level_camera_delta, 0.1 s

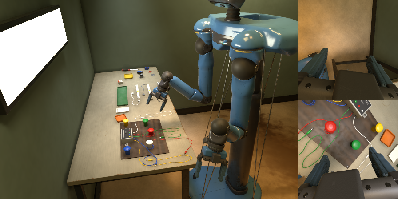R -20 760 1367, -43 90 -6, -83 -36 43, 94. L 203 768 728, -25 91 -33, -97 -24 6, 94. Base. Camera 1706, -3 46 89, 100 7 0

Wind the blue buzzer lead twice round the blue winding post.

R502499501500500500500 L502499501500500500500 B502500500
